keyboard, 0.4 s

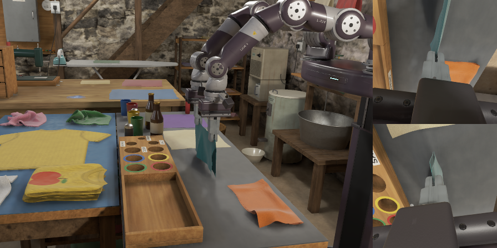R 56 351 1250, 0 100 0, 98 0 21, 2. L 97 350 1058, 1 100 -1, 98 0 20, 2. Base. Camera 486, 1 28 96, 100 -3 0

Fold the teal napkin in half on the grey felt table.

R> d12 f14 w3 k1 j2 x1 L> d12 f14 w3 j2 x2
